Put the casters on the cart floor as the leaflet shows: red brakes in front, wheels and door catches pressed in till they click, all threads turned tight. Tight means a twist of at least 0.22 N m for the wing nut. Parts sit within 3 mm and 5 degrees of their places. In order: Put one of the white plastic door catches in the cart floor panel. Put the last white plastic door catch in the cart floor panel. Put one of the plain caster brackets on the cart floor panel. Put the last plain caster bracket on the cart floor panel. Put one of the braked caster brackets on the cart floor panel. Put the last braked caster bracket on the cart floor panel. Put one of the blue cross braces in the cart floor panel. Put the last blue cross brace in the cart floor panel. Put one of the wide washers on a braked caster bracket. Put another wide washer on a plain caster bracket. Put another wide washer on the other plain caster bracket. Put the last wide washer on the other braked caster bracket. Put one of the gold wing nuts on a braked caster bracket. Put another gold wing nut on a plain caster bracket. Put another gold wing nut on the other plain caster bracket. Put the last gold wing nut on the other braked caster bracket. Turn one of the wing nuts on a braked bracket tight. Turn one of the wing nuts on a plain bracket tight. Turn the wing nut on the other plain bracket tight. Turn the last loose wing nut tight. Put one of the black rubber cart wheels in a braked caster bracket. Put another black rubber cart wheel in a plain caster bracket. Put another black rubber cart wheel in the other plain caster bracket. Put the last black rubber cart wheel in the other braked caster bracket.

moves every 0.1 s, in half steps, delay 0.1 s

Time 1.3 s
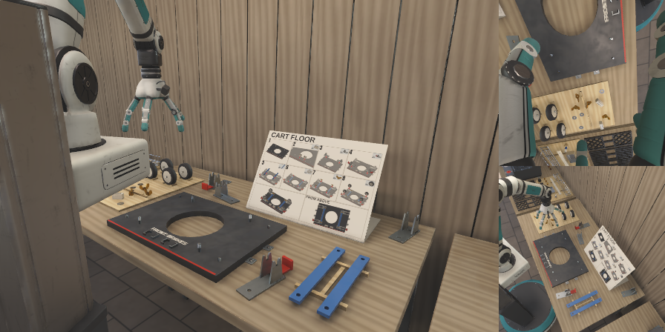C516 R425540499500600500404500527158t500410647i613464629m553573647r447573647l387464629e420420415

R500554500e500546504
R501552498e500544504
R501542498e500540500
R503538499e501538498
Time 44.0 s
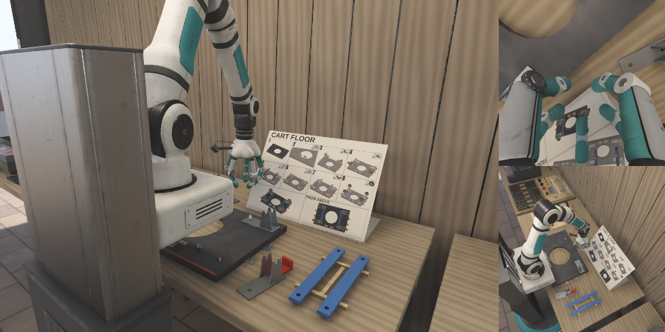C516 R495586505499600500568501573054t500464647i532490646m520528647r480528646l468490646e472447441

R437506612503510499500
R436508608501508498500
R442516599500508500500
R453522584502506501500
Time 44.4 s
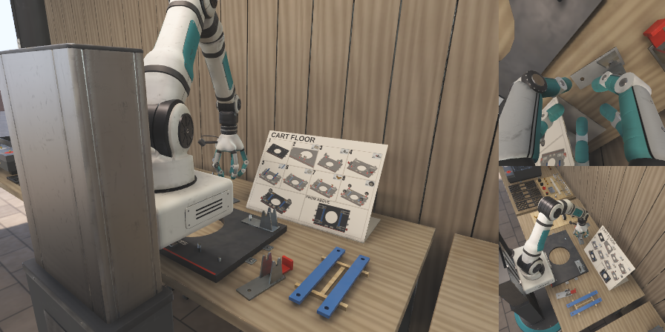C516 R481586530500600499574500568054t500465646i533489646m521528647r480528647l467489646e467456456

R474528548
R492530514
R501518498
R502506496
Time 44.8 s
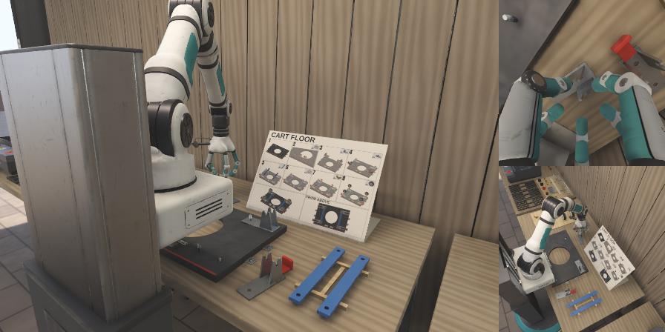C516 R474592542500600500576500565054t500465646i533489646m521528647r480528647l467489646e464464465

hold
hold
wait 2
R502500496
hold
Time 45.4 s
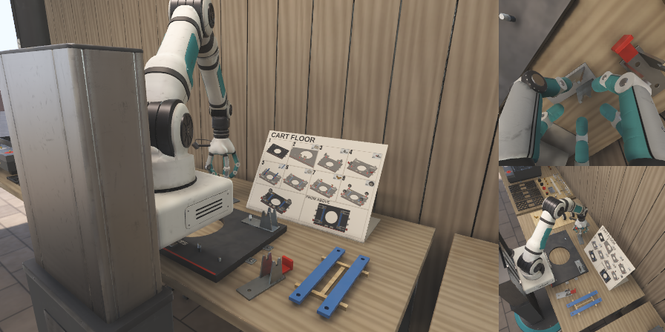C516 R474593541500600500576500566054t500465646i533489646m521528647r480528647l467489646e465464465

hold
hold
R501516498500502500500
R502534496
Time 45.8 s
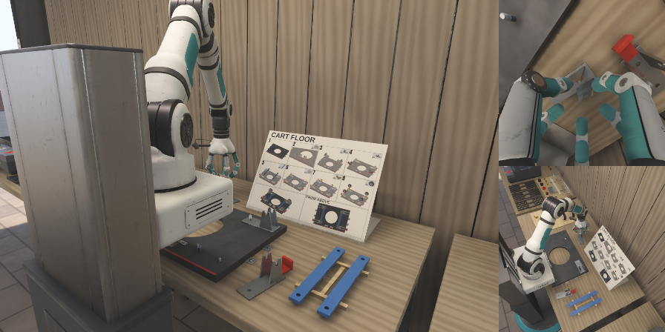C516 R474593541500600500576500565054t500465646i533489646m521528647r480528647l467489646e465464464

R502546496
R502550496
R501546498
R501536498
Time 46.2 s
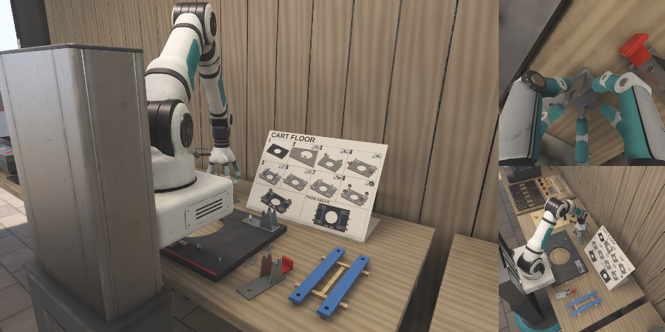C516 R474603541500600500576500565054t500465646i533489646m521528647r480528647l467489646e465468468

R499520497
hold
hold
hold
Rt500501500i499500500m499499500r501499500l501501500
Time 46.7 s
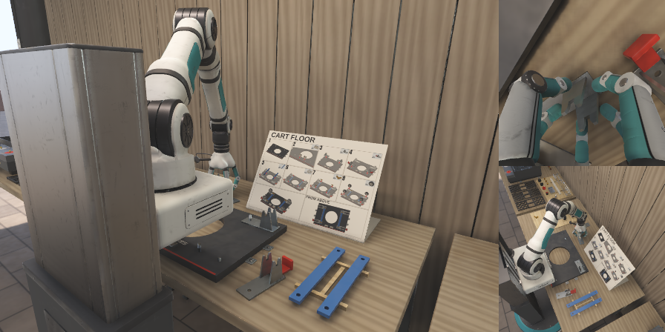C516 R474606541500600500576500565054t500465646i533489646m521528647r480528647l467489646e465471471

Rt500505500i495501500m497496500r503496500l504502500
Rt500508500i492502500m495493500r505493500l508503500
Rt500510500i490503500m493491500r506491500l510503500
Rt500503500i498501500m499499500r501498500l503501500
Rt500508496i488504494m492490494r507490494l511503494
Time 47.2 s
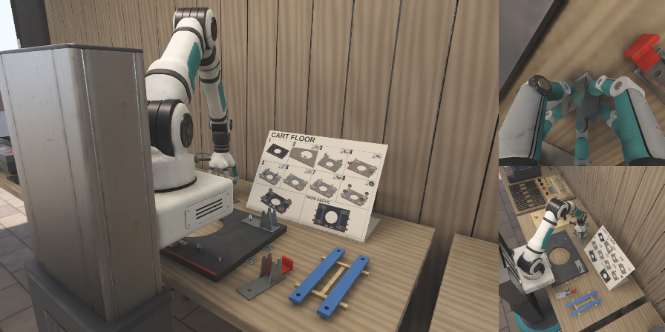C516 R474606541500600500576500565038t500473647i525492647m516521647r484522647l475492647e465471471

Rt500520488i474509483m483477482r516477482l526508483
Rt500530480i463512470m476467469r524467469l537512470
Rt500532479i471510476m480469472r520469472l529510476
Rt500534477i484504488m488473478r513473478l516504488
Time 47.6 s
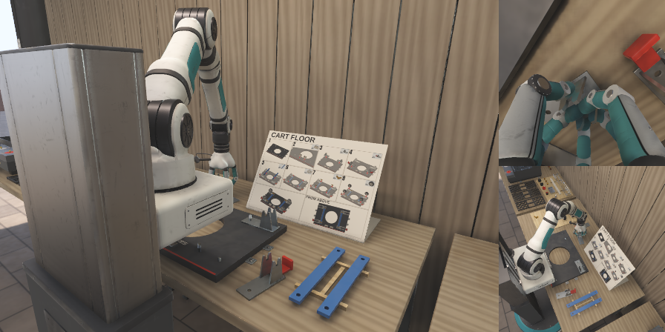C516 R474606541500600500576500565026t500471646i505500634m506516642r494516641l495500633e465471471

R501500498t500533478i485503489m490472479r510473479
Rm491472479r509472480
Rm492471479
R501496498i484503487r508471479
